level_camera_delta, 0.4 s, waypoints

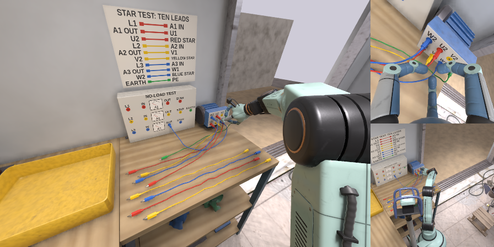R 228 332 619, -41 65 64, 80 -7 59, 20, tips 0 -18 132, 16 9 133, -15 9 133. Base. Head -24 30. Camera 1307, 0 51 86, 100 0 0

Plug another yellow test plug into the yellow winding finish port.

R525509453494552487499t500501500i500500500m500500500 B500500500 E500500
